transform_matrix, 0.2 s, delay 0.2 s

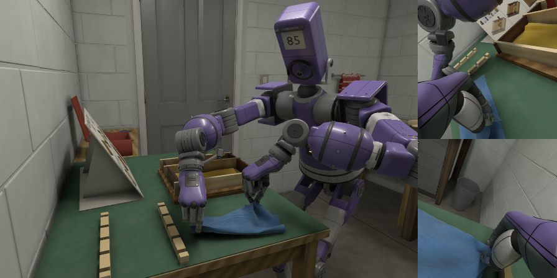R 684 86 31, 0 0 -100, 56 83 0, 0, tips 15 41 123, 17 54 124, 7 45 63, -10 43 56. L 493 100 53, 0 1 -100, -86 51 0, 0, tips 14 -40 123, 16 -55 124, 7 -45 63, -10 -43 56. Base. Camera 1016 556 395, -60 -77 -23, -79 61 1
right matrix: -0.830 0.558 0.002 0.684 0.558 0.830 0.001 0.086 -0.001 0.002 -1.000 0.031; gripper: 0.000; thumb: 0.015 0.041 0.123; index: 0.017 0.054 0.124; middle: 0.007 0.045 0.063; ring: -0.010 0.043 0.056
left matrix: -0.512 -0.859 -0.001 0.493 -0.859 0.512 0.005 0.100 -0.004 0.004 -1.000 0.053; gripper: 0.000; thumb: 0.014 -0.040 0.123; index: 0.016 -0.055 0.124; middle: 0.007 -0.045 0.063; ring: -0.010 -0.043 0.056
base: 0.000 0.000 0.000

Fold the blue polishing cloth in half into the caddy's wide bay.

right matrix: -0.829 0.559 0.002 0.684 0.559 0.829 0.001 0.086 -0.001 0.002 -1.000 0.030; thumb: 0.018 0.063 0.112; index: 0.021 0.032 0.113; ring: -0.010 0.042 0.056
left matrix: -0.538 -0.843 0.000 0.521 -0.843 0.538 0.006 0.145 -0.005 0.003 -1.000 0.096; thumb: 0.018 -0.062 0.113; index: 0.021 -0.031 0.113; ring: -0.010 -0.042 0.056
